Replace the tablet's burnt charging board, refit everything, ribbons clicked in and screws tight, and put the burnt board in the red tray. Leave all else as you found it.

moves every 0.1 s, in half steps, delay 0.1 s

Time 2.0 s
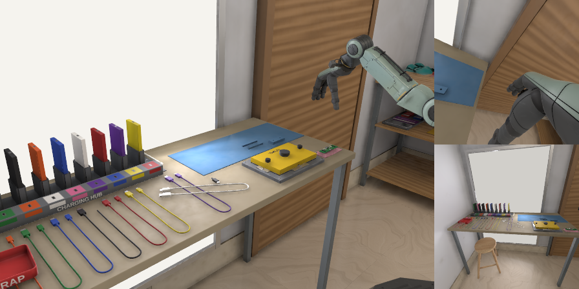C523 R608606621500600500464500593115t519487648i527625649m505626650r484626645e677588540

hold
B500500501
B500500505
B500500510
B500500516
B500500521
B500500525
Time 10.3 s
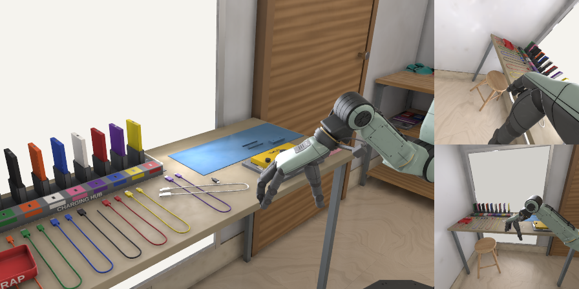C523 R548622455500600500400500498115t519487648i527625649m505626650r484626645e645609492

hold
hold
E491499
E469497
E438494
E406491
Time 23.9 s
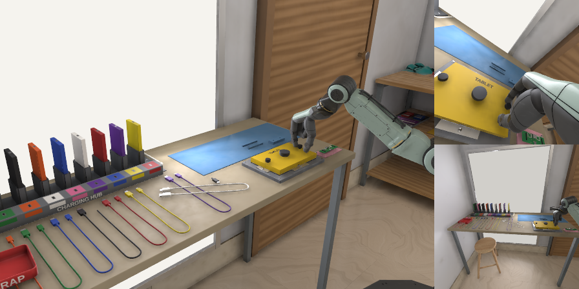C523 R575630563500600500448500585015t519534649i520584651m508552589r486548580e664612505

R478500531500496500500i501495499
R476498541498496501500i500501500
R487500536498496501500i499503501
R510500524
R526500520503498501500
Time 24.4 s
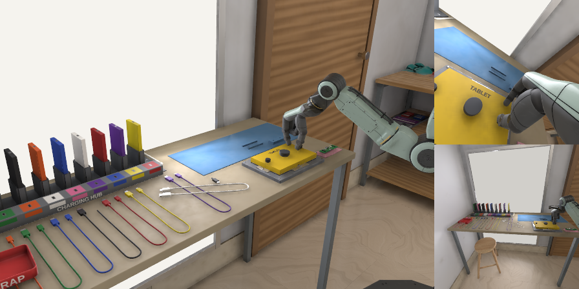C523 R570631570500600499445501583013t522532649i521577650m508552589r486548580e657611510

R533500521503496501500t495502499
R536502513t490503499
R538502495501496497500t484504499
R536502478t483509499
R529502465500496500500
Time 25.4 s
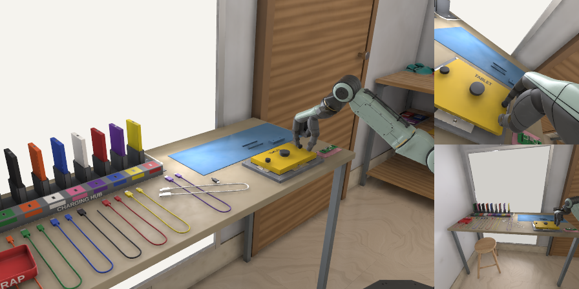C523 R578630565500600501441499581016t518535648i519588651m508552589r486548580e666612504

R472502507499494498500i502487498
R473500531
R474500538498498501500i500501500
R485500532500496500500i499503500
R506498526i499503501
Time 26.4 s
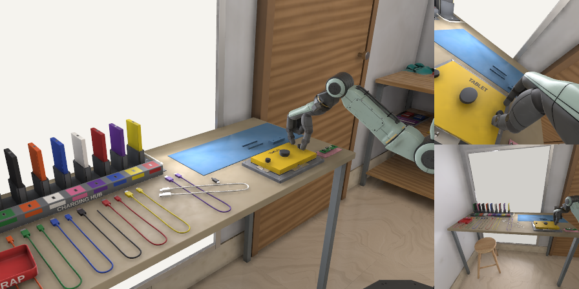C523 R574630572500600499435500576020t530526650i520578650m508552589r486548580e660612509

R531502469500496500500t494505499
R516500465t499500500
R494500470500496500500t502498500
R478502473499494498500
R471502470i501491498
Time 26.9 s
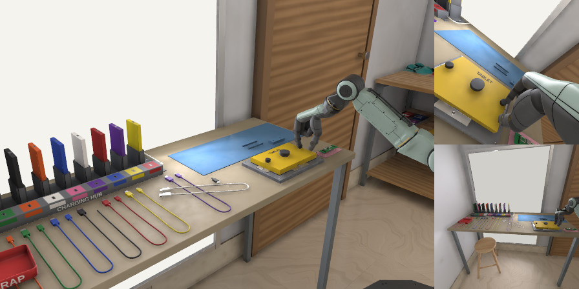C523 R579630566499600500433499574016t519535649i519587652m508552589r486548580e668612504

R472502480499496498500i502488497
R474502506500496500500i502488497
R471500528498496501500i500497499
R468500534498496501500i499502501
R480500530500496500500
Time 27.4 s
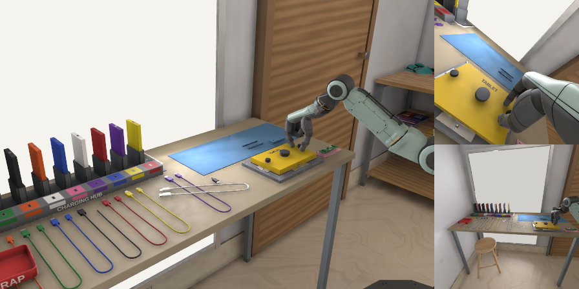C523 R571631566500600500430500571010t519535649i521575649m508552589r486548580e662612507

R504500525
R522498525500498500500
R528500529500496500500t495501500
R533502521502496499500t489500500
R538502501502496499500t484501500
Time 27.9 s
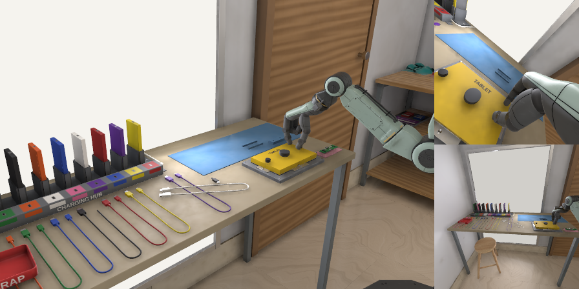C523 R572630572500600499427500569012t536534649i520578650m508552589r486548580e659611510

R531502487502496499500t479499500
R512500483502496499500t476497500
R491500482t489500499
R487502488t501500500
R495502494500498500500t505500500
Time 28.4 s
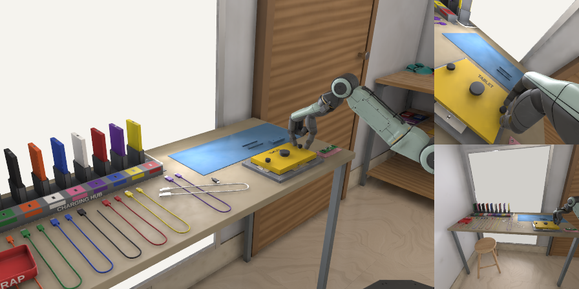C523 R575631569500600500426500567012t514534648i520578650m508552589r486548580e663612507

hold
R503500501
Rt501503500i500497500
Rt501504500i501496500
Ri501495500
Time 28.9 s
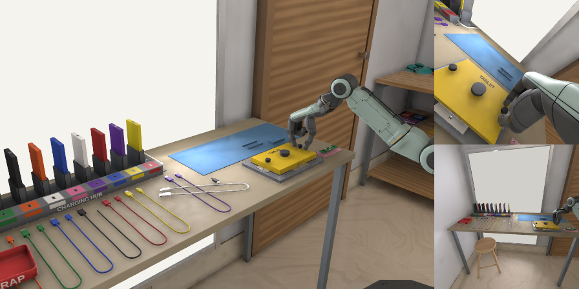C523 R575631568500600500425500567010t519536648i521577650m508552589r486548580e663612507

Rt500503500i500495500
Rt500498500i500496500
Ri500495500
R500500500t500503500i500497499
R500498500t501509498i501492497m500500497r500501497
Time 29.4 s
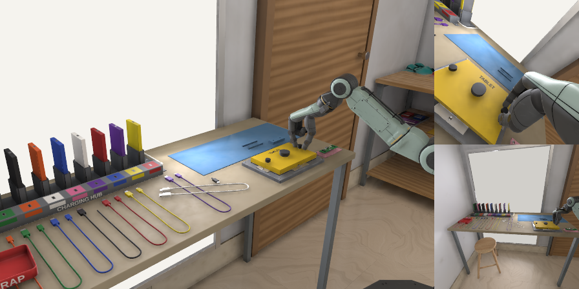C523 R575630568500600500425500567007t519536648i521571651m508552589r486548580e663612507

R500496500500498500500t501514496i502488495m500500496r500500496
R500496500500496500500t501508498i502492497m500500496
R500494500500488500500t501504499i501495499m500500496r500500497
R500492500500476500500t500504499m500500496r500500497
R500494500500466500500m500500496r500500497
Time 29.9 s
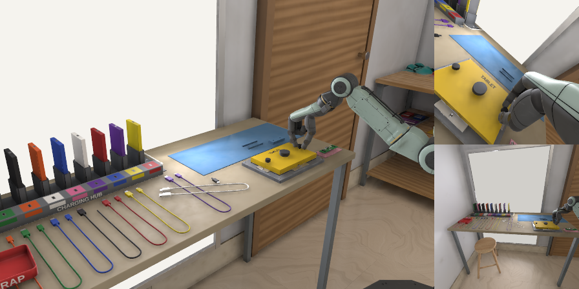C523 R575630568500600500421500561004t520539648i522571650m508553583r486549575e663612507

R500498500500460500500t500505499m500500496r500501497
R500500500500462500500t501507498i501493497m500500496r500501497
R500500500500468500500t501508498i501492497r500501497
R500500500500480500500t501510498i501491497m500501497r500501497
Rt501511497i501490497
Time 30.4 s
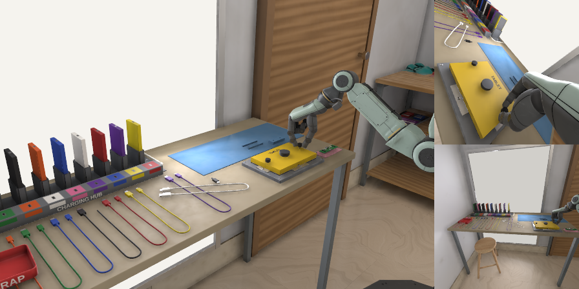C523 R575629568500600500406500534004t519539648i522570650m508553578r486550570e661612510

Rt501509497i501491497r500501498
Rt501505499i501495499r500501499
Rt501504499i501496499
Rm500500501r500500501
hold
hold
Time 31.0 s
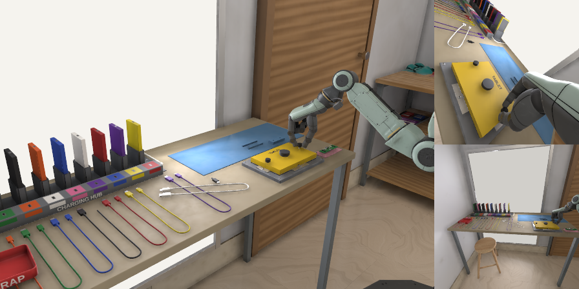C523 R575629568500600500405500531005t520539648i522571650m508554577r486551568e661611511

R502496499t500505499i500494498m500500501
R502494499
R500492500
R497492504
R494494514500502500500
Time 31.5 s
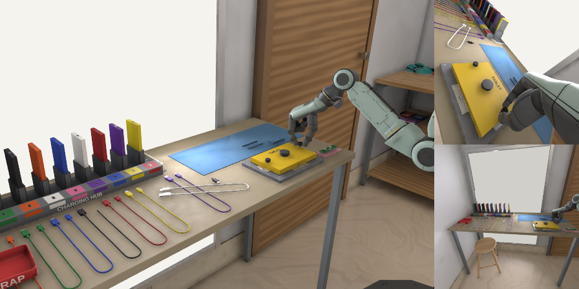C523 R575628568500600500405500531005t519538648i521570650m508554577r486551569e660611511

R490496530500506500500
R483498556500512500500
R474500578500516500500
R470500591500520500500t501507498
R468502597500522500500t501508498i501493498m500500499
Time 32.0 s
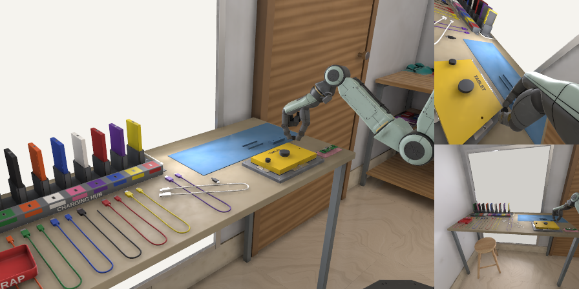C523 R571627580500600500408500538005t519538648i521570650m508554578r486551569e654610518

R471506593500520500500t501510498i501491498r500500499
R474512582503518501500t501511497i502490497
R482518558503512501500t501512497i502488496r500501499
R489520532503508501500t501513496i502487495m500501499
R496518513
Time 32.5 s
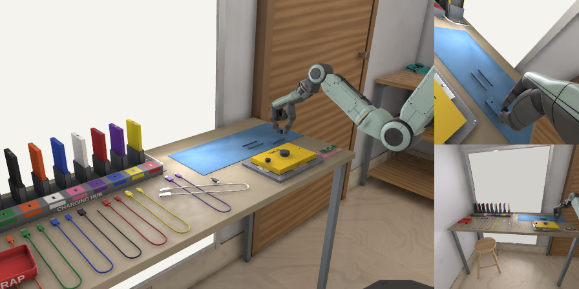C523 R563631604500600499416501554003t520539648i522570650m508554577r486552568e644605531

R499512503t501511497i502489497
R500506500t501509497i502491497
Rt501504499i501495499
Rm500499501
Rr500499501
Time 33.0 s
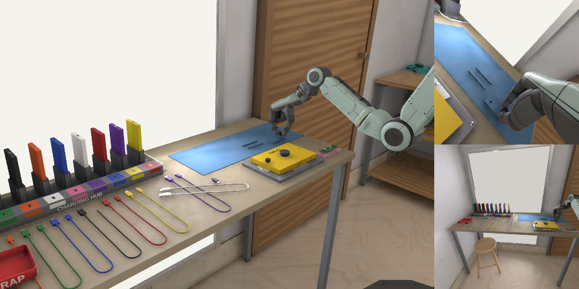C523 R563633605500600500416500555004t519539648i522570650m508555576r486552567e644605531

Rm500499501
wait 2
R500504500
R499506498
R499508498
R497508499
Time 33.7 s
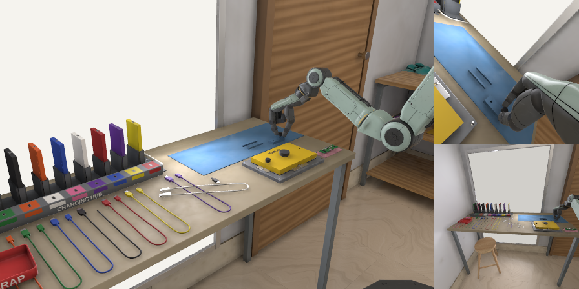C523 R563634605500600500416500555004t520539648i522571650m508553577r486551568e644605531

R498508501
R500506500
R500504500
R500502500
hold
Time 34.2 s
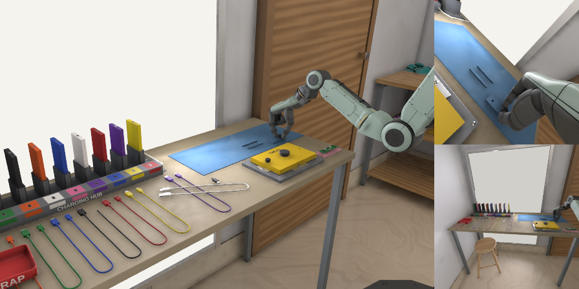C523 R563636605500600500416500555004t520539648i522571650m508553577r486551568e645605531

hold
hold
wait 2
Rt500503499i500497499
Rt500499500i500499500
Ri500501500
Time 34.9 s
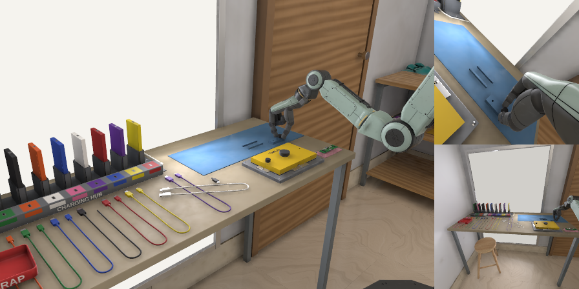C523 R563636605500600500416500555005t520538648i522571650m508553577r486551568e645605531

hold
R500496500t500499500i500501500
R500490500i500502500
R500480500t500495500i499505500
R498472496t500496500i499506500m500499506r500498505
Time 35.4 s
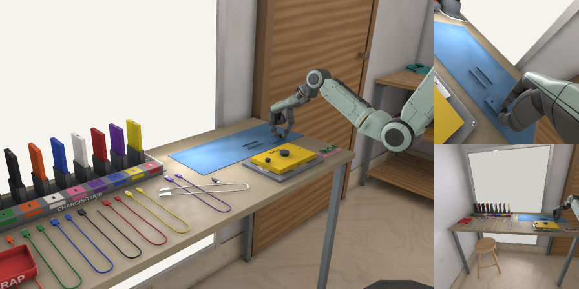C523 R563634605500600500416500555008t519536649i522573650m508553577r486551568e644605531

R495470485500502500500t500498500m500499505r500499506
R492470471500504500500t500501500r500499507
R484474445500508500500m500498505r500499506
R476480422500512500500r500499505
R474488408499514498500m500499504
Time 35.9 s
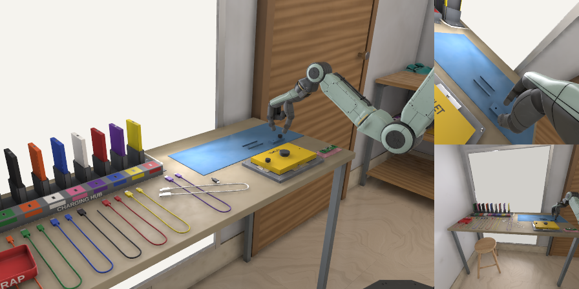C523 R560627595500600501419499559011t519534649i521579650m508551584r486549578e643605528

R471494403497514499500m500501502
R471498403498514501500m500501502
R471500403500516500500
R470500401500516500500m500501502
R470500401499514498500
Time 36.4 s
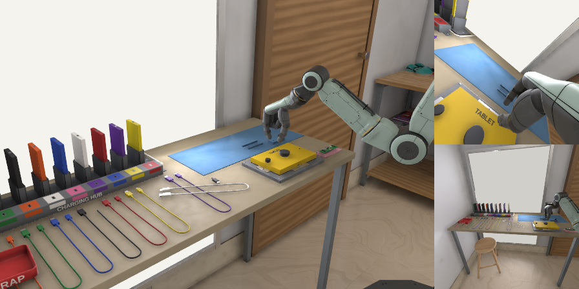C523 R552625568500600501429499570011t519534649i521579650m508551588r486548579e644608516

R471502403497514499500
R473500406498514501500
R476500418500512500500
R480502434500508500500
R486508458497506499500
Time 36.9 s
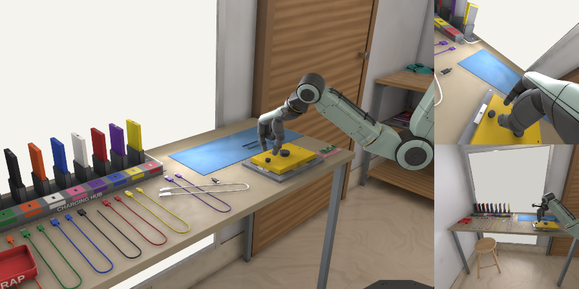C523 R545625543500600501439499579012t519534649i521579650m508552589r486548579e642608508

R495514480
R499518494
R499520498
R500516500
R500510500
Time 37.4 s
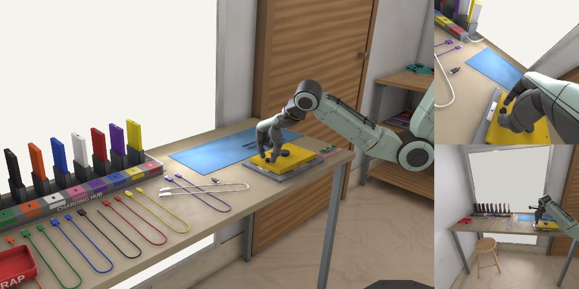C523 R543630539500600500440500580012t519534649i521579650m508552589r486548579e642608506

hold
R500502500
hold
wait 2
R507500505i499500499
R517500507
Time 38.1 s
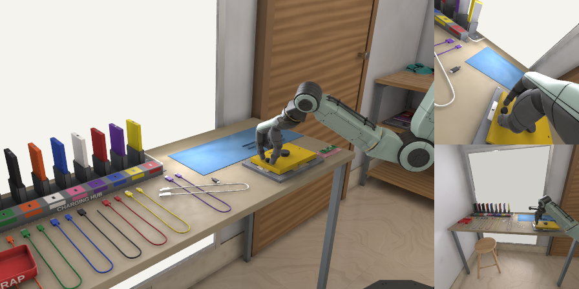C523 R543631539500600500440500580012t519534649i521578650m508552589r486548579e643609506

R527500495500498500500
R530500480
R510500475
R486500476i500496500
R471500474500498500500i501492499
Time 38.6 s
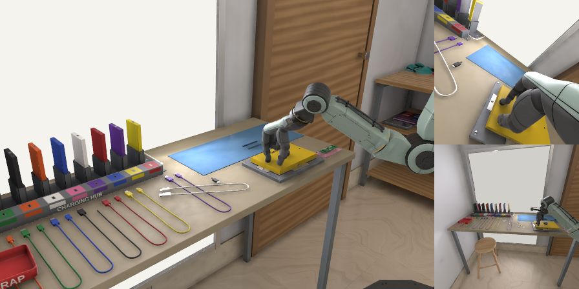C523 R548630537500600500440500580016t519534649i519586651m508552589r486548579e648610505

R467502474500496500500i502487499
R470502493i502484498
R472502521i502487498
R472498537498498501500i500499499
R476498537i499504500
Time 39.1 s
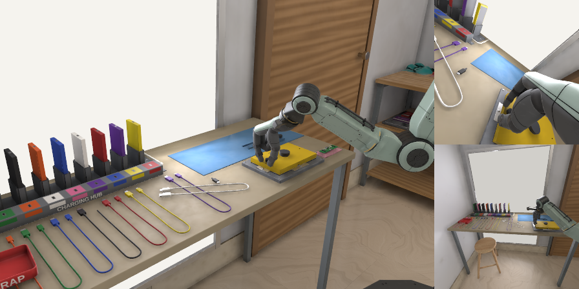C523 R541631535500600500439500579009t519534649i521574650m508552589r486548579e641608506

R495500530500498500500i499505501
R516500523
R530500523
R531500527t492503499
R523502524t489504499
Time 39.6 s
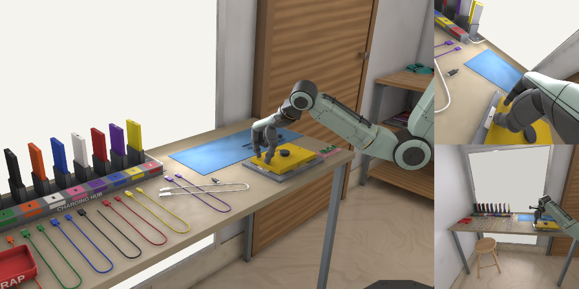C523 R541630542500600499438500578016t531530649i520578650m508552589r486548579e640608508

Rt485509498
Rt489514498
Rt495510498
R500500496t501502500
R503500496500498500500t504498501
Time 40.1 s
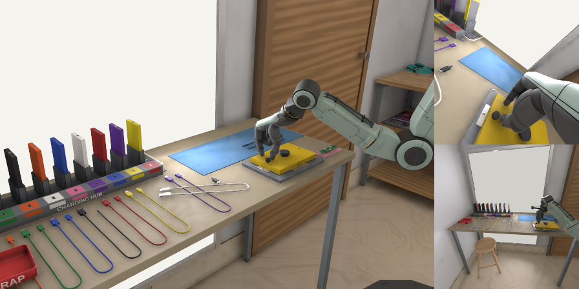C523 R543631546500600500438500578008t514538648i520578650m508552589r486548579e642608508

R507500492t504496501
R518500478t503497501
R526500467
R529500465500498500500t501499500
R515500468500498500500
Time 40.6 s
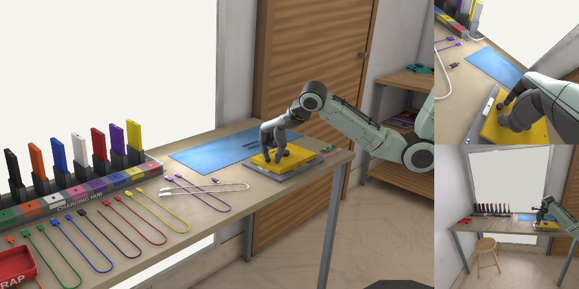C523 R548630540500600500437500578012t519534649i520578650m508552589r486548579e646609507

R494502474
R476502474
R467502470i501492499
R468502480499496498500i502487498
R471502506i502485497
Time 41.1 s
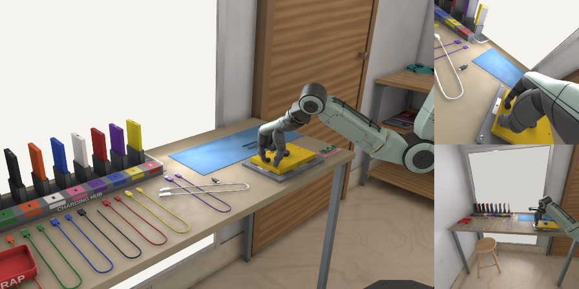C523 R544630534500600500437500577015t519534649i519585651m508552589r486548579e645609505

R472500530498498501500i501493498
R471498537i500501500
R483500533500498500500i499504501
R506500526
R522498525t499502500
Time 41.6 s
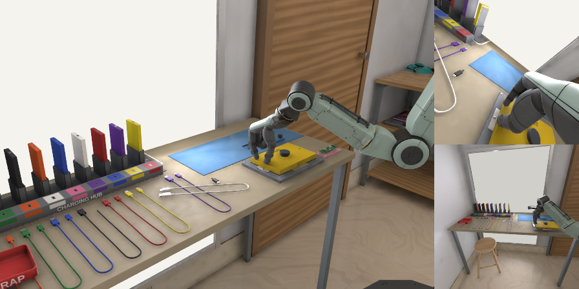C523 R538631540501600499435501576014t522531649i521577650m508552589r486548579e639607508

R530500528501498502500t495504499
R534502519t490505499
R536502500t489509498
R530502480t491511497
R529502465502498499500t499503499
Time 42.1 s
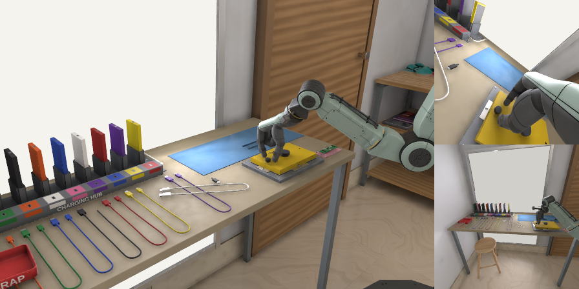C523 R545630543500600500434500575013t519533649i521577650m508552589r486548579e645609508

R515500463t501499500
R494500470500498500500t503497501
R478500473
R469500469497496499500i501492499
R467502479i502487498
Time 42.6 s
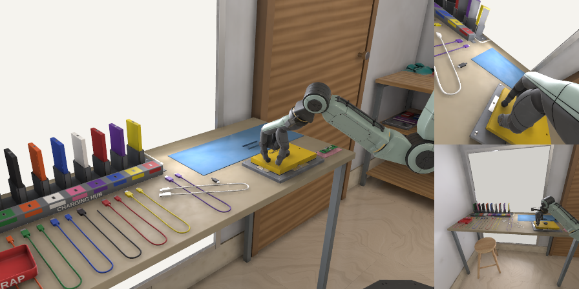C523 R546630536499600501434499575017t519534648i519589651m508552589r486548579e648610506

R471502504i502486498
R471500528
R471500537500498500500i500501500
R481500534i499503501
R504500525i499503501
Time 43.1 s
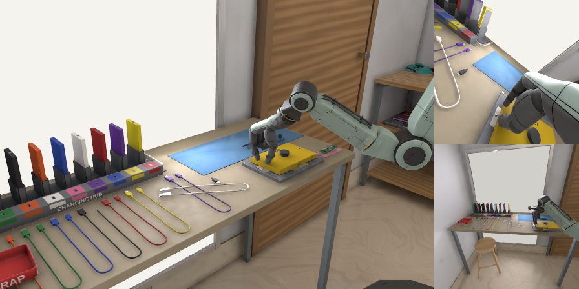C523 R538631539501600500432500573011t520533649i521576650m508552589r486548579e640608507

R522498525501498502500
R530500529t495504500i500501500
R533502521t490505499
R536502500t489509499
R532502479500498500500t490512497
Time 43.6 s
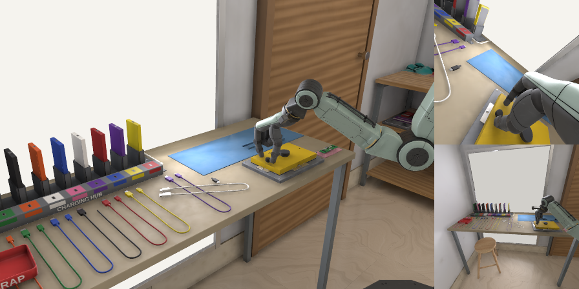C523 R544630544500600500432500573016t521530650i521578650m508552589r486548579e643609508

R532502466t498503499
R518500464t501499500
R495500471500498500500
R478502473
R470502468i501492498
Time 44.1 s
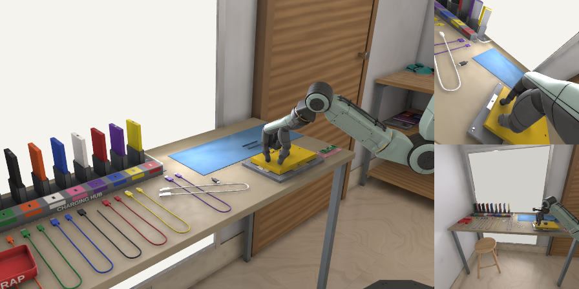C523 R548630537499600501431499573015t519535648i519587651m508552589r486548579e650610506

R469502475499496498500i502487498
R471502501i502486497
R470498529i501494499
R468498539i500501500
R480500532498498501500i499504501
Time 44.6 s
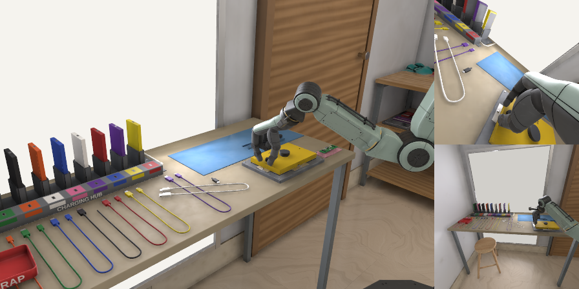C523 R540630537500600500430500571010t519534649i521575649m508552589r486548579e642608507

R505500524
R522500525
R529502530
R533502521502498499500t490504499
R537502502t489506499
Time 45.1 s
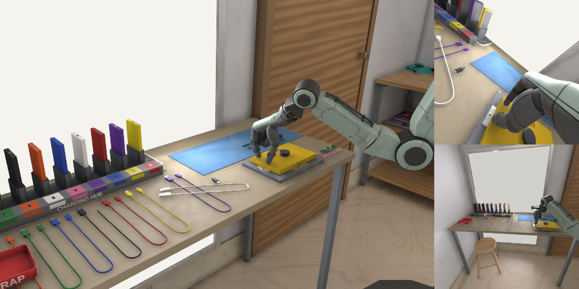C523 R541630542500600499429500571017t532529650i520578650m508552589r486548579e642608509

R535502485t487510498
R534502469500498500500t497503499
R519500466t500499500
R495500469500498500500
R478502471t502499501
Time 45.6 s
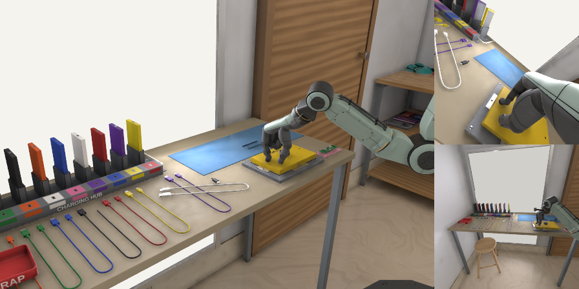C523 R549630538500600500429500570014t518535648i520583651m508552589r486548579e650610506

R470502468t501500500i501492499
R471502479499496498500t501500500i502487498
R472502503i502487498
R471500526i500496499
R466498535i500501500
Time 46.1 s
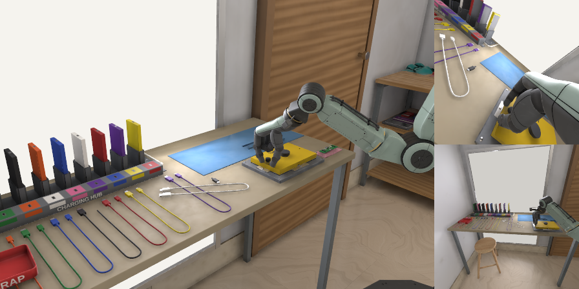C523 R542631534500600500427500569011t519534649i521576649m508552589r486548579e645609506

R480500530500498500500i499503501
R504500525
R520498526
R527500531501498502500t495502500
R534502523t490502500
